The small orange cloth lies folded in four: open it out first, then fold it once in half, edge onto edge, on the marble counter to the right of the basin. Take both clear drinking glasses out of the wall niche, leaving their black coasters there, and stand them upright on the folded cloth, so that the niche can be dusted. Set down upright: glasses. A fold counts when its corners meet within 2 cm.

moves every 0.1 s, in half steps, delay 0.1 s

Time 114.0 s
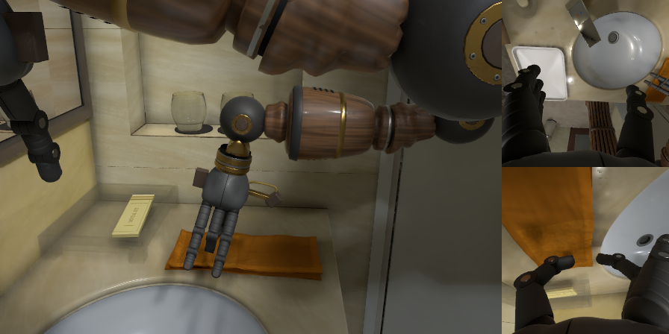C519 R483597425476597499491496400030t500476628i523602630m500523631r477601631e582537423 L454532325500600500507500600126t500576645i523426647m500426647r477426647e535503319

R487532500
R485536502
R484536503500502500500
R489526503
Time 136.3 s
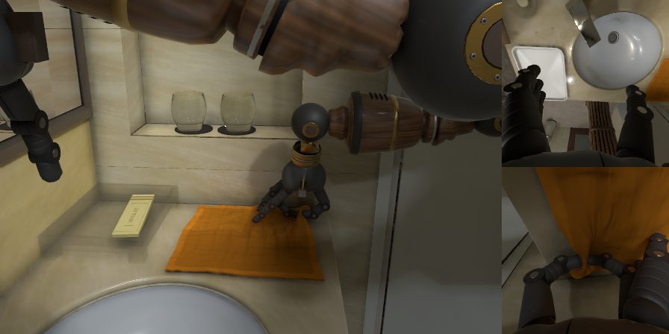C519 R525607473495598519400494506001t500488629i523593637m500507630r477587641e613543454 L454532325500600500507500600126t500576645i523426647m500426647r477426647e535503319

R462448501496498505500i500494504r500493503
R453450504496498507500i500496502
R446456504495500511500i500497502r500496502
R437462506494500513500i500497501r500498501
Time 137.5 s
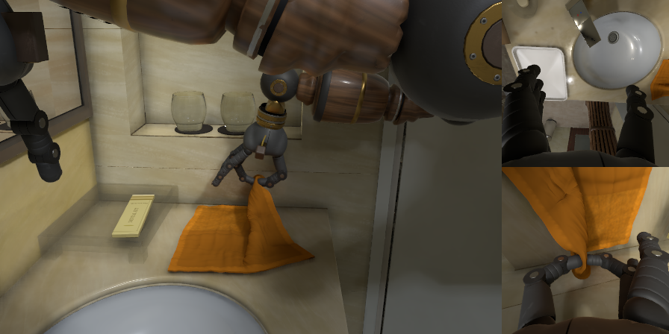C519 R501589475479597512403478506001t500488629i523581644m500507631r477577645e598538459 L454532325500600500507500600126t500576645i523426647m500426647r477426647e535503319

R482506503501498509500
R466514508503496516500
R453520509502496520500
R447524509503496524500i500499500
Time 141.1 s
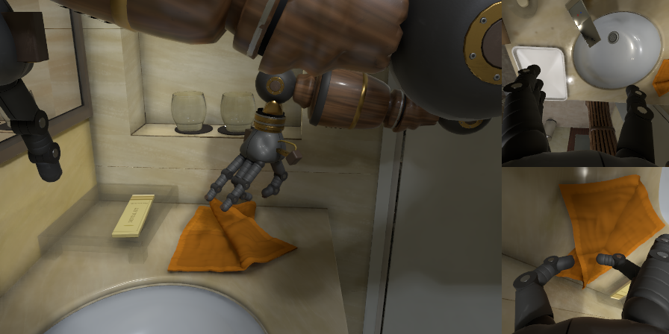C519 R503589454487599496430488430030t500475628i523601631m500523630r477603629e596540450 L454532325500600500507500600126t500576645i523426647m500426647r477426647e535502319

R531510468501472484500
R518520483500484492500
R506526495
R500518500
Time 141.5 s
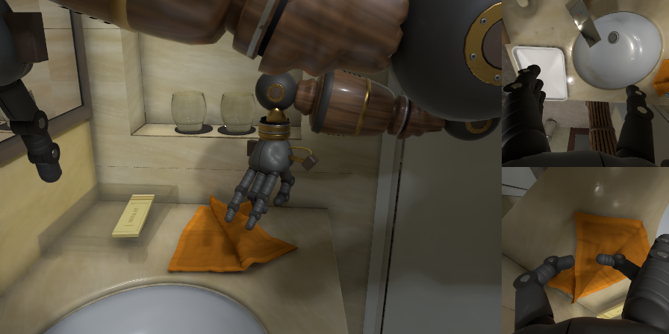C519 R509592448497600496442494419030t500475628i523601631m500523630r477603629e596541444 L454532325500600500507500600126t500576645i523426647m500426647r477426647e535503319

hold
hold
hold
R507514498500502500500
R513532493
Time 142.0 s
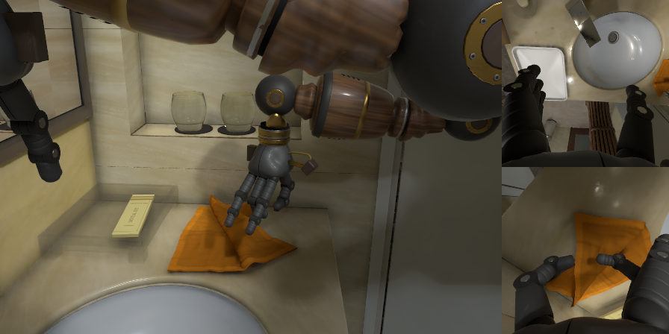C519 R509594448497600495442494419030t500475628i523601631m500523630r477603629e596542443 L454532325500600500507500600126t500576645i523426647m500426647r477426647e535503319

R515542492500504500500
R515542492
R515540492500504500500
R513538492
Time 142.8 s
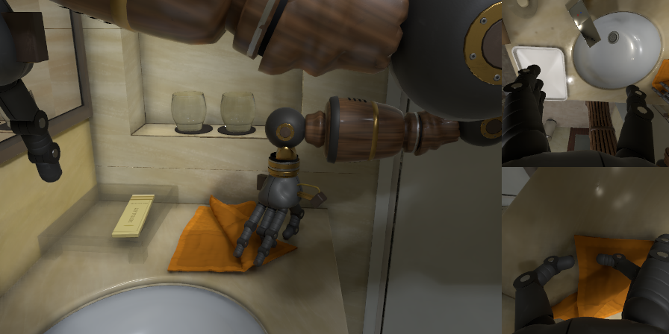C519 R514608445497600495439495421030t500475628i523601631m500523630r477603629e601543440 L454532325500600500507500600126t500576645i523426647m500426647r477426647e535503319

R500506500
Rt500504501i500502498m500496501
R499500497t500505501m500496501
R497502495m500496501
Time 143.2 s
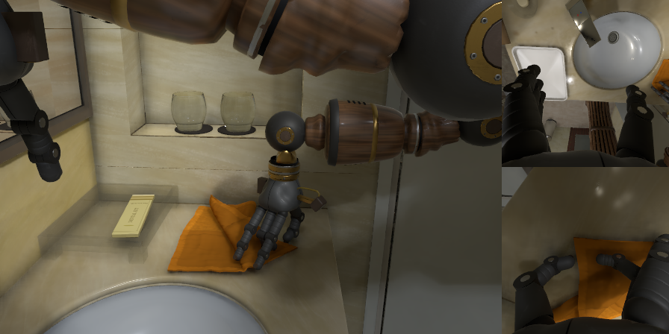C519 R514610445497600496438495422029t500476628i523601631m500522630r477603629e601543440 L454532325500600500507500600126t500576645i523426647m500426647r477426647e535502319

R496502492t500503500m500495500
R496500492t500503500m500495500
R494500492m500496500
R494500494t500503500m500496501
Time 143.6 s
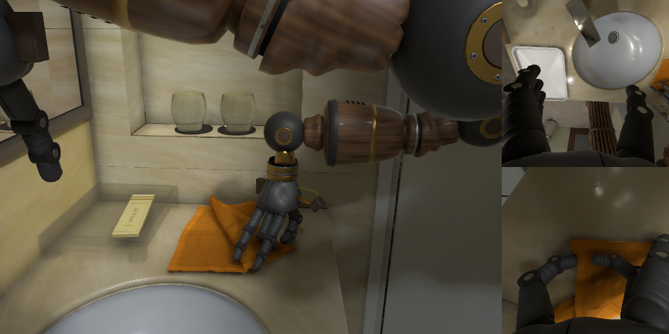C519 R513610444497600496438495422018t500480629i523600631m500516630r477603629e600543439 L454532325500600500507500600126t500576645i523426647m500426647r477426647e535503319

R497500497t500504500m500496501
Rt500504500m500496501
Rt500504500m500495500
Rt500504500m500495500
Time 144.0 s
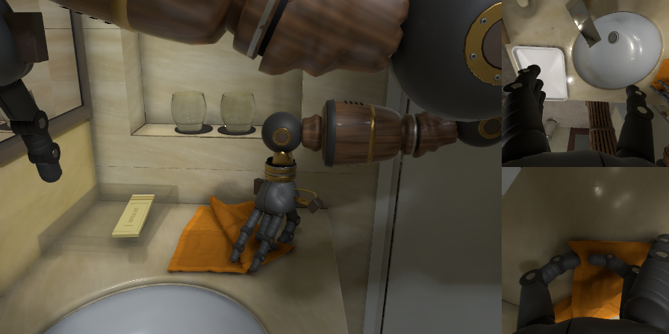C519 R512610443497600496438495422010t500483629i523600631m500511630r477603629e599543438 L454532325500600500507500600126t500576645i523426647m500426647r477426647e535503319

R502500501t500505500m500495500
Rm500500499
Rt500505499m500502500
Rt500505499
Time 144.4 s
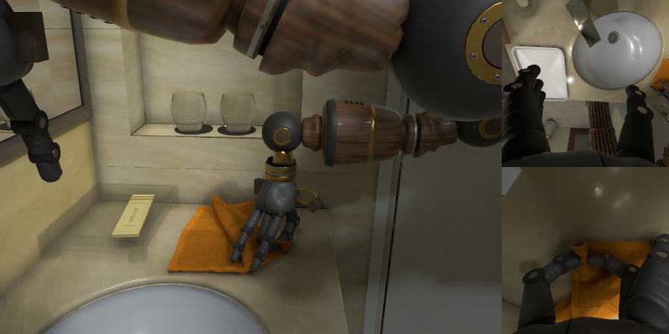C519 R512609443497600495438495422004t500487630i523600631m500509630r477603629e599543438 L454532325500600500507500600126t500576645i523426647m500426647r477426647e535503319

Rt500505499
Rt500505499
Rt500505499
Rt500501499i500502498
Rt500502498i500501499m500495498r500498502
Rt500504496i500498502m500491496r500495504
Rt500506496i500495504m500490495r500494505
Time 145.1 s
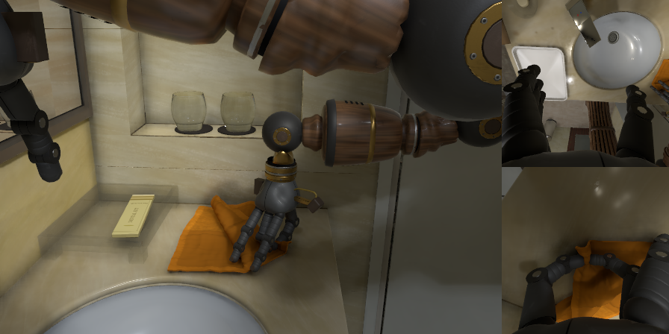C519 R512609443497600495438495422002t500491630i523600632m500511630r477602630e599543438 L454532325500600500507500600126t500576645i523426647m500426647r477426647e535503319

Ri500493505r500494505
Ri500493505r500494505
Ri500493505r500493505
Ri500493504r500493505
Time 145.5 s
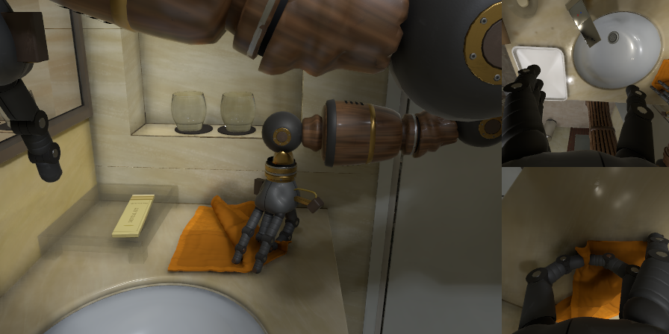C519 R512609443497600495438495422001t500491629i523592637m500510630r477595635e599543438 L454532325500600500507500600126t500576645i523426647m500426647r477426647e535503319

R498498499i500493504r500493504
R492482500499508502500r500493504
R482462497497516503500i500493504r500493504
R473450494497520503500i500494503r500493504
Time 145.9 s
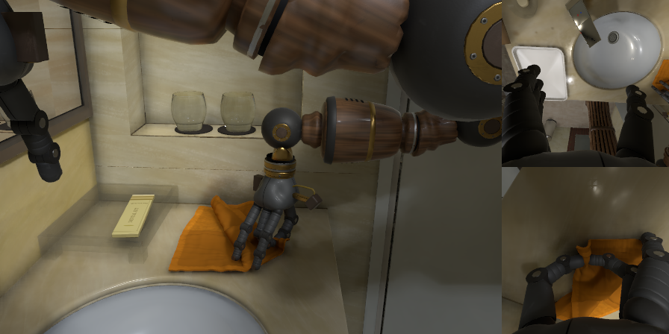C519 R511607443495600495435493424001t500491629i523586641m500510630r477588640e599543439 L454532325500600500507500600126t500576645i523426647m500426647r477426647e535503319

R467446492496526505500r500493504
R460450487494534506500i500496502r500494503
R455456484493540510500i500497501r500495503
R453464481493544510500
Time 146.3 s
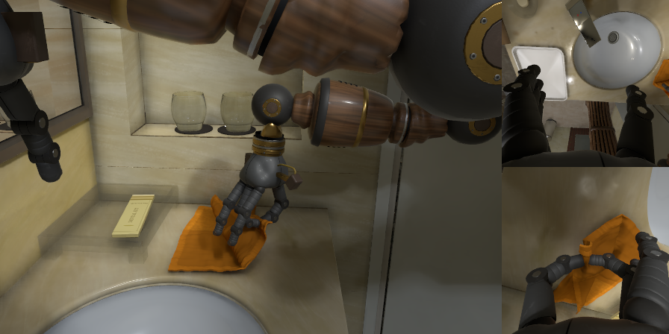C519 R502595441489599492420487441001t500491629i523580644m500510630r477580644e595542438 L454532325500600500507500600126t500576645i523426647m500426647r477426647e535503319

R453470481495542511500
R465480485495532509500
R476486490496522507500
R489492496499512504500
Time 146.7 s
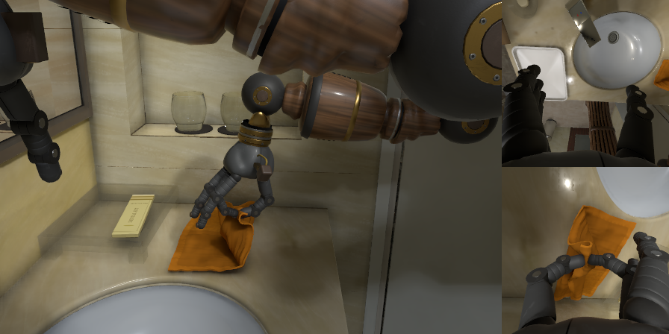C519 R493590437480598492408479467001t500491629i523578645m500510630r477578645e590540435 L454532325500600500507500600126t500576645i523426647m500426647r477426647e535503319

hold
hold
hold
hold
R488498486498510506500
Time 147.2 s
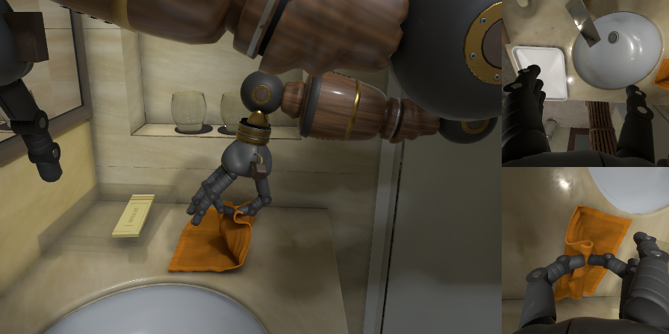C519 R492589437479597493407478470001t500491629i523578645m500510630r477578645e590540435 L454532325500600500507500600126t500576645i523426647m500426647r477426647e535503319

R473498471498520512500
R464498461497528516500
R456500459497532518500
R452508464498530520500
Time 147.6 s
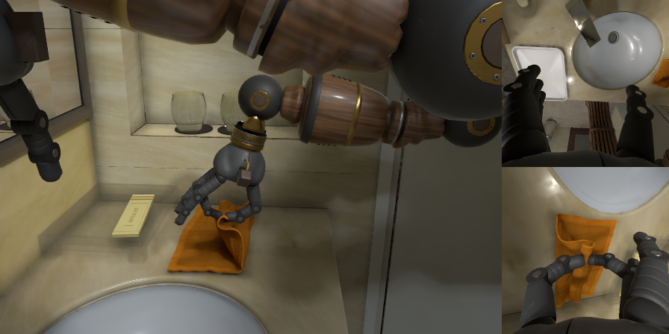C519 R485589430469595496406468486001t500491629i523578645m500510630r477578645e589540429 L454532325500600500507500600126t500576645i523426647m500426647r477426647e535503319

R453518475498524518500
R455528488499518516500
R461534496500514515500
R479540502501510511500
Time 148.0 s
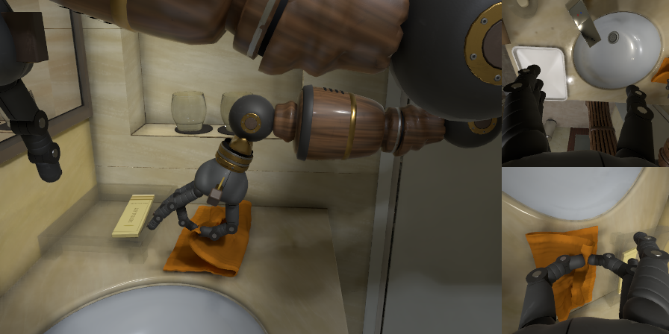C519 R475594426456590501410456503001t500491629i523578645m500510630r477578645e586539423 L454532325500600500507500600126t500576645i523426647m500426647r477426647e535503319

R494540505500504508500
R503538505500502506500
R507532504
R505516504t500500498i500506497m500496497r500506496
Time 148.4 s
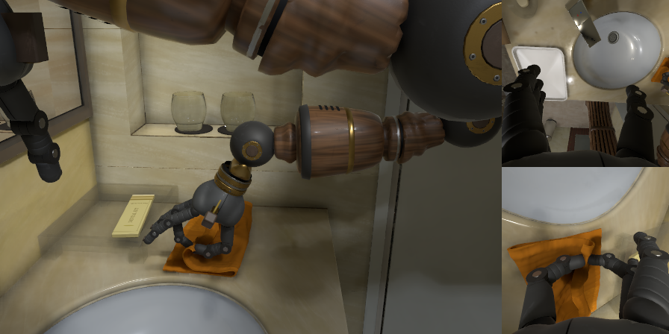C519 R473603427452588503413452506001t500491629i523578645m500510630r477578645e586538423 L454532325500600500507500600126t500576645i523426647m500426647r477426647e535503319

R499504502t500491500i500514492m500506499r500514492
Rt500485501i500519489m500512500r500519488
R497500501t500485501i500515490m500513501r500514491
Rt500490501i500511491r500512491
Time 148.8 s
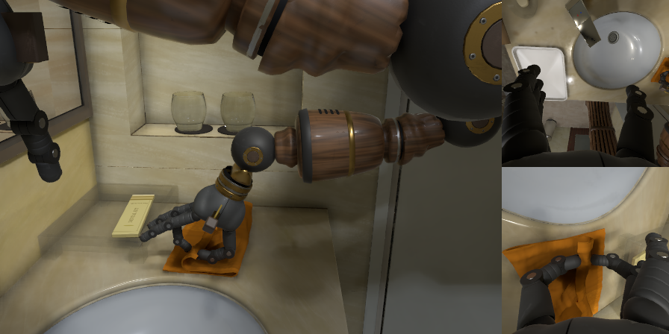C519 R473604427452588503413452506017t500482629i523594636m500517630r477593636e586538424 L454532325500600500507500600126t500576645i523426647m500426647r477426647e535503319

R500498500t500495500i500507494
Rm500501500
Rt500499499
hold
R500498500
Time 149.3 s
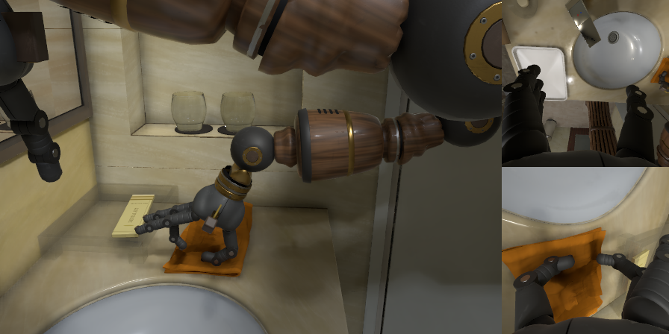C519 R473604427452588503413452506030t500475629i523603629m500523631r477602629e585538424 L454532325500600500507500600126t500576645i523426647m500426647r477426647e535503319

R498492499
R496482501t500500501
R494472500
R496462501
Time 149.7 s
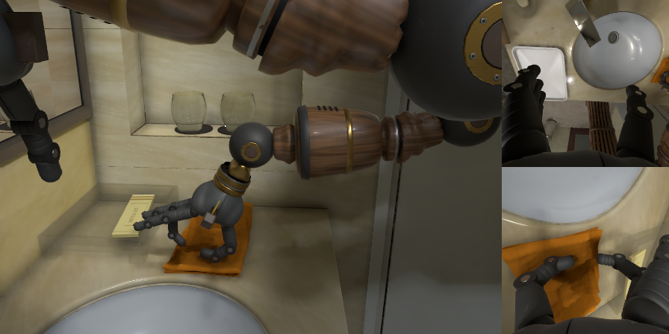C519 R472601427452588503413452506030t500475629i523603629m500523631r477602629e585538424 L454532325500600500507500600126t500576645i523426647m500426647r477426647e535503319

R500454500
R504450501501498498500
R508442515502494492500
R509436530504490487500
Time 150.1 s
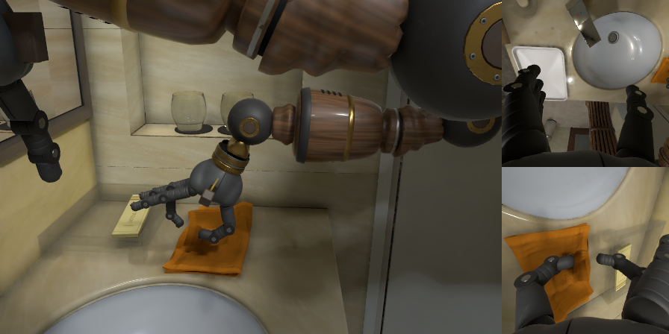C519 R472591428453588503412453504030t500475629i523603629m500523631r477602629e586538423 L454532325500600500507500600126t500576645i523426647m500426647r477426647e535503319

R509432545506486481500
R510436549505484478500
R508452542503488482500
R506470527504492487500
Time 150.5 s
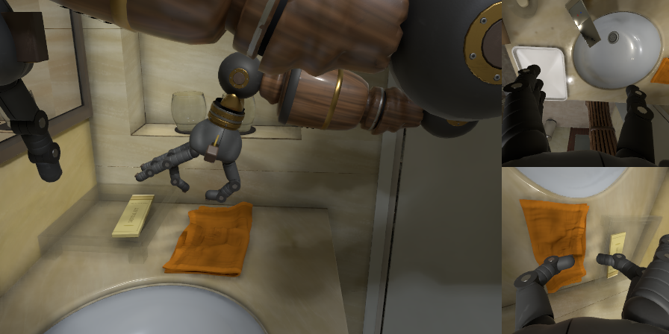C519 R475577437465594502407465493030t500475629i523603629m500523631r477603629e581536430 L454532325500600500507500600126t500576645i523426647m500426647r477426647e535502319

R503482511502496492500
hold
hold
hold
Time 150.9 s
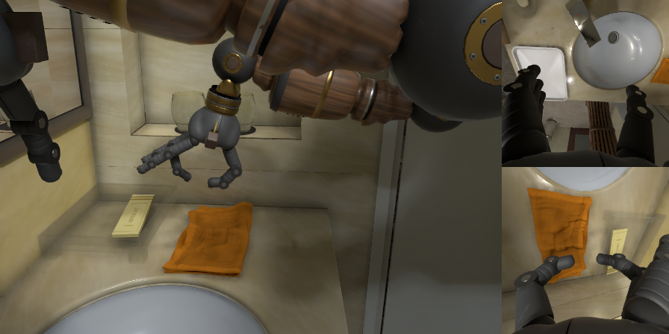C519 R475574440469595502405470490030t500475629i523603629m500523631r477603629e577535433 L454532325500600500507500600126t500576645i523426647m500426647r477426647e535503319

hold
hold
R503502503503490499500t500491500m500508500
R506506506505478497500t500488506m500517511
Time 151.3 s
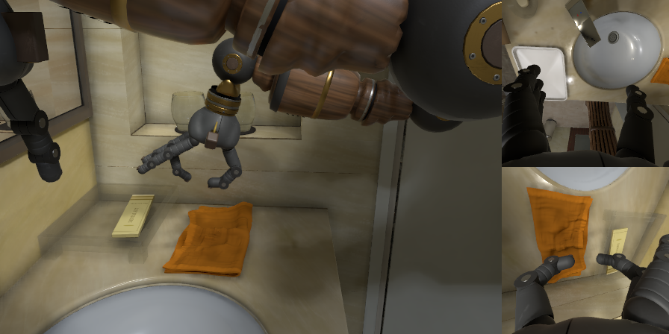C519 R475574440469595502405470489030t500475629i523603629m500523631r477603629e577535433 L454532325500600500507500600126t500576645i523426647m500426647r477426647e535503319

R510510509506470495500t500481514m500524516
R512512510506464494500t500474514m500526513
R512512510508460494500t500474509m500520505
R512512510508458494500
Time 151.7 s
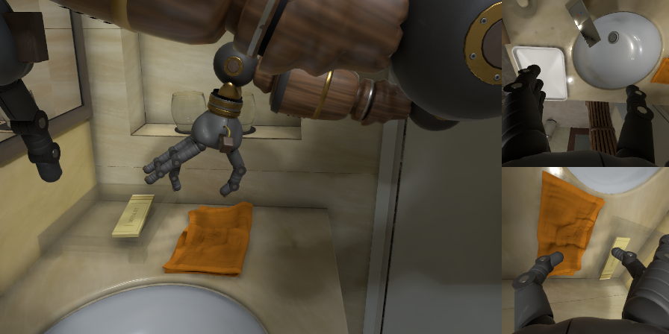C519 R477577442473596500410475465083t500452643i523603629m500552646r477603629e578535435 L454532325500600500507500600126t500576645i523426647m500426647r477426647e535503319

R512512510508458494500m500505500
R512512510508460494500
R512512510508460494500
R512512510508458494500
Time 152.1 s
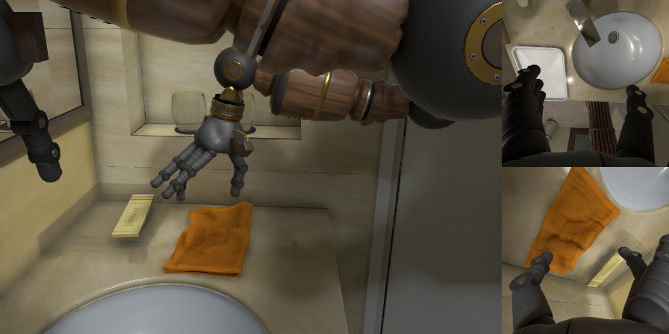C519 R480580444478597498425482436104t500438645i523603629m500560646r477603629e578535438 L454532325500600500507500600126t500576645i523426647m500426647r477426647e535503319

R512512510508458494500
R512512510508460494500
R512512510508460494500
R512512510508460494500
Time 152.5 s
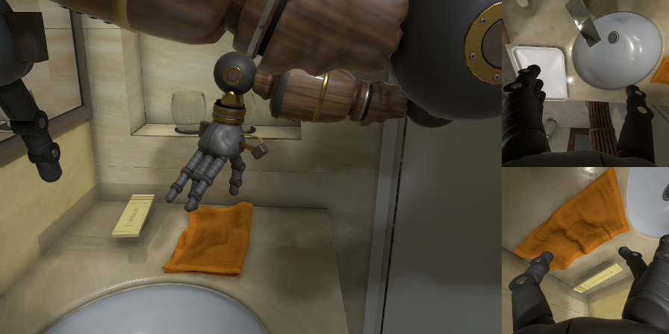C519 R483583446483598498449489415104t500438645i523603629m500560646r477603629e578535440 L454532325500600500507500600126t500576645i523426647m500426647r477426647e535503319

R512512510508460494500
R512512510508460494500
R510516507508466494500
R506520506506474495500
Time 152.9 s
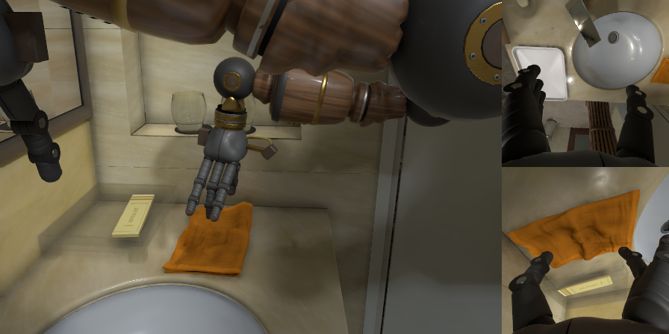C519 R485586448488599499477497403104t500438645i523603629m500560646r477603629e578534441 L454532325500600500507500600126t500576645i523426647m500426647r477426647e535503319

R505524504503482497500
R504528501503490499500
R502530501
R502528501
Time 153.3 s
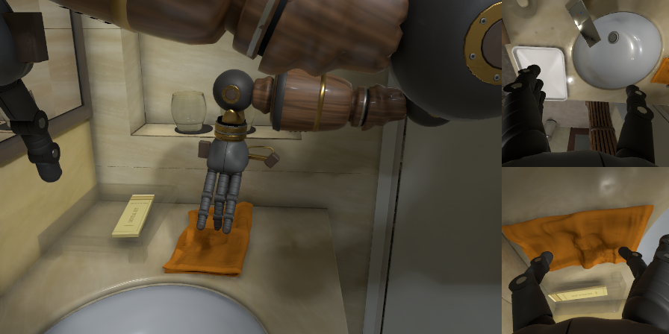C519 R486592449490599501489500401104t500438645i523603629m500560646r477603629e577534440 L454532325500600500507500600126t500576645i523426647m500426647r477426647e535503319

R502526501
R501524498
R501514498
R500504500
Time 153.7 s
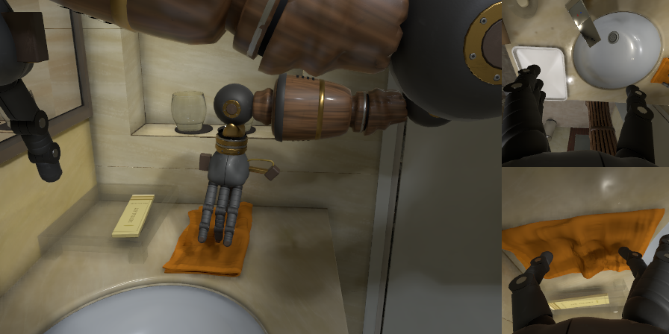C519 R486598449490599501489500401104t500438645i523603629m500560647r477603629e577534440 L454532325500600500507500600126t500576645i523426647m500426647r477426647e535503319

hold
hold
R501512498t500501500m500499500
R501526498497500501500
R499526497
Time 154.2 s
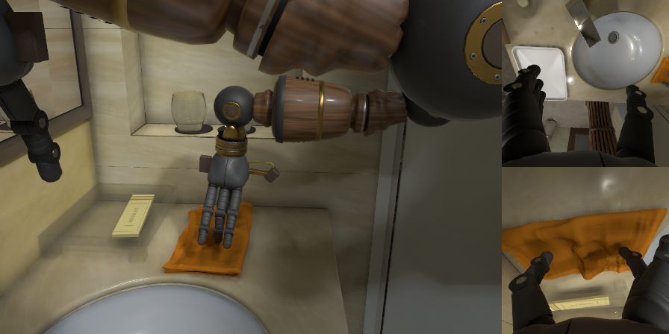C519 R486599449490599501489500401103t500439645i523603629m500560646r477603629e577534440 L454532325500600500507500600126t500576645i523426647m500426647r477426647e535503319

R501520498
R501514498
R504512499
R513504498
